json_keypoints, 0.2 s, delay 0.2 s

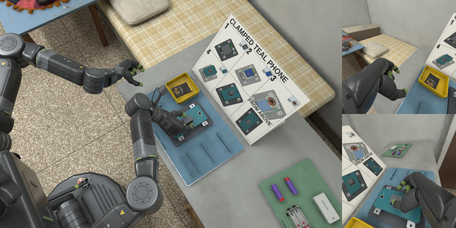R 660 4 76, 69 2 -72, 2 -100 -1, 20, tips 15 23 124, 15 72 125, 7 43 73, -10 40 65, -21 39 58. L 602 256 100, 52 -38 -77, -58 -81 0, 33, tips 15 -14 124, 15 -80 125, 6 -44 74, -10 -40 66, -21 -39 60. Base. Camera 413 -246 1013, 21 30 -93, 84 -54 1
{"right": {"points": [577.4, 1.5, 162.6, 660.1, 24.1, 76.3, 660.8, -15.6, 75.7], "thumb": [14.9, 22.8, 124.0], "index": [15.1, 71.8, 124.9], "middle": [6.7, 43.1, 73.1], "ring": [-9.7, 40.0, 64.7], "little": [-21.4, 38.8, 58.2]}, "left": {"points": [539.1, 300.8, 191.5, 586.3, 234.2, 99.8, 616.9, 277.0, 99.5], "thumb": [15.1, -14.1, 124.2], "index": [15.2, -79.7, 125.3], "middle": [6.5, -43.8, 74.0], "ring": [-9.8, -40.0, 65.7], "little": [-21.0, -39.5, 59.6]}, "base": [0.0, 0.0, 0.000]}

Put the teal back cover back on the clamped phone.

{"right": {"points": [553.5, -90.3, 186.4, 627.2, -44.7, 100.2, 639.6, -89.6, 99.7], "thumb": [14.8, 18.3, 124.3], "index": [14.6, 75.3, 125.1], "middle": [5.7, 43.1, 73.8], "ring": [-9.7, 40.1, 65.9], "little": [-21.4, 38.8, 60.0]}, "left": {"points": [539.2, 299.6, 191.3, 586.2, 232.8, 99.5, 617.1, 276.0, 99.2], "thumb": [15.4, -13.8, 124.3], "index": [14.4, -80.6, 125.0], "middle": [6.6, -43.8, 73.8], "ring": [-9.9, -40.4, 65.8], "little": [-21.5, -39.6, 59.0]}, "base": [-0.1, 0.1, 0.000]}
